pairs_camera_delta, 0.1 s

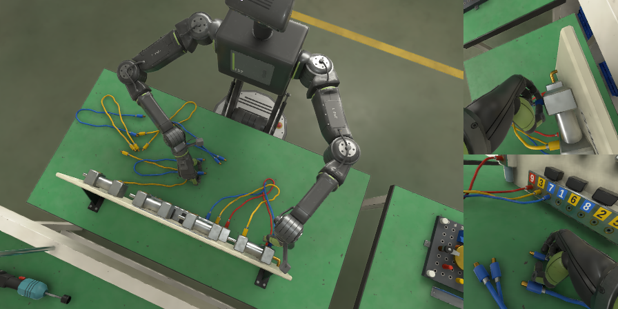R -134 82 1280, 40 24 89, -3 97 -24, 14, tips 18 27 106, 17 68 108, 6 44 74, -10 40 66, -21 39 60. L 127 301 1026, -58 25 77, -80 -32 -50, 0, tips 13 -36 105, 18 -57 108, 7 -45 63, -10 -43 56, -22 -42 50. Base. Camera 2110, 0 -24 -97

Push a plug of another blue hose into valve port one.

R: position x=+0 y=+1 z=+1 rotation rx=+0.0 ry=+0.1 rz=-0.1 grip=-1 thumb thumb_x=-1 thumb_y=+2 thumb_z=+0 index index_x=+1 index_y=-3 index_z=+0 middle middle_x=+0 middle_y=+0 middle_z=+0 ring ring_x=+0 ring_y=+0 ring_z=+0 little little_x=+1 little_y=+0 little_z=-1 | L: position x=-4 y=+5 z=-3 rotation rx=-0.3 ry=-0.1 rz=+0.4 thumb thumb_x=+8 thumb_y=-21 thumb_z=-13 index index_x=+5 index_y=+22 index_z=-16 middle middle_x=+0 middle_y=+0 middle_z=+0 ring ring_x=+0 ring_y=+0 ring_z=+0 little little_x=+0 little_y=+0 little_z=+0 | base forward=+0 left=+0 turn_left=+0.0
